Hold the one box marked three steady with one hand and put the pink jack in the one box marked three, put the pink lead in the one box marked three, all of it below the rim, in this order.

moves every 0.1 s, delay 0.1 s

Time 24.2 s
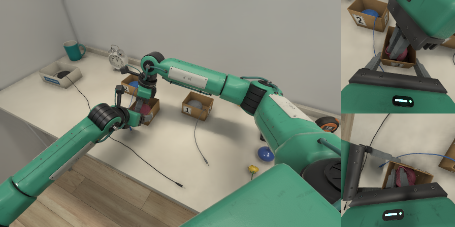C546 R464631380464592484491514599011e570591353 L468634376530564570592500460088e394613265

R501498498
R506492498
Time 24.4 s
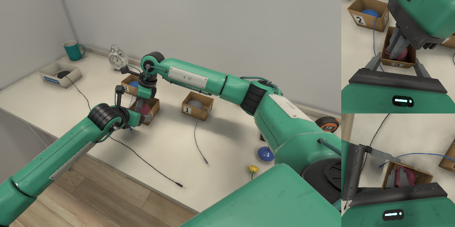C546 R464631380464592484491514599011e570591353 L468634376530564570592500460088e394613265

R513485499501501500500
R519475502502504501500
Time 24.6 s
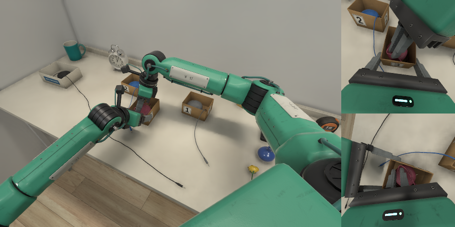C546 R466630380464592484492514599011e571590353 L468634376530564570592500460088e394613265

R522468504503507501505
R528464505504509501500
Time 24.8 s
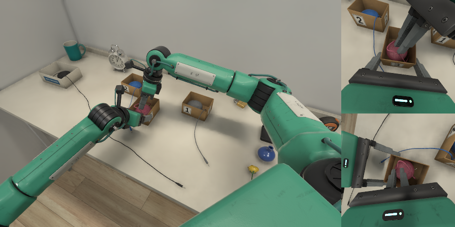C546 R470624380463592487495512599012e575589353 L468634376530564570592500460088e394613265

R533464505504509500503
R531470503503508500500
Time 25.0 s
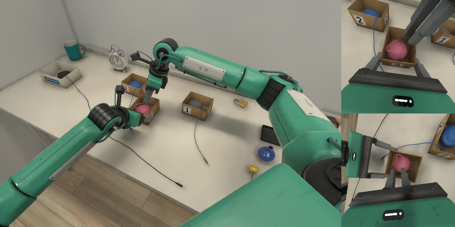C546 R476617382461592492502509600019e581585353 L468634376530564570592500460088e394613265

R523479502502506500500
R512489501
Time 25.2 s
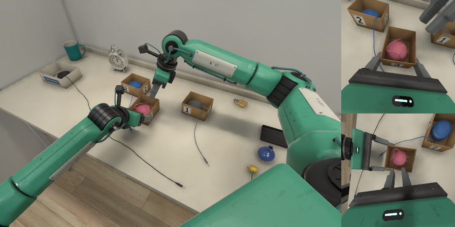C545 R482611383461592496507507599019e587582352 L468634376530564570592500460088e394613265

R504495499500501500500
hold
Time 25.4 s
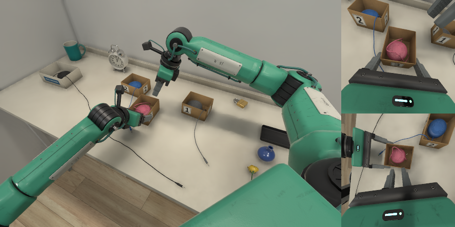C545 R484610383461592497509507599019e590581351 L468634376530564570592500460088e394613265

R499499499
R500499499500500500506 L499498498500500500518
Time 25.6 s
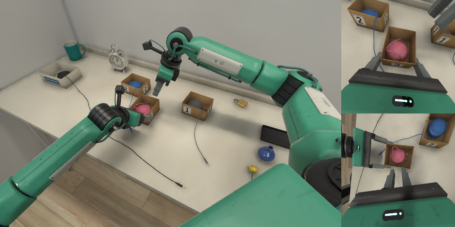C546 R484610383461592497509507599019e590581351 L468634376530564570592500460088e394613265

R505495498
R511491496500500500510 L499497498
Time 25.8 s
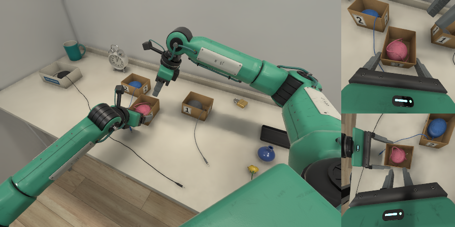C546 R484610383461592497509507599025e590581351 L468633376530564570592500460104e394613265

R517487495 L499489496
R521484494500500500510 L498480494e493491502
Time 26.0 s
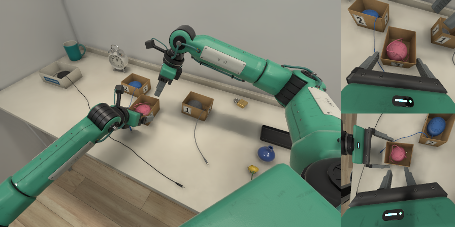C546 R487608383461592497509507599035e592580350 L468633375530564570592500460106e394613265

R523482494 L496473489e489488501
R521484494500500500504 L494470484
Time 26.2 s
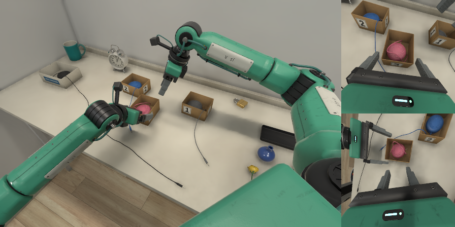C546 R492604382460592497509507599045e596578349 L467628374530564570592500460106e393611266

R517487495 L493470477
R512490496 L491472473
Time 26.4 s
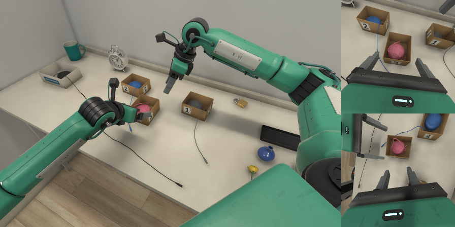C545 R496601381460592497509507599049e600577347 L466622371530564570592500460106e390609265

R506494497 L492477475
L494483480
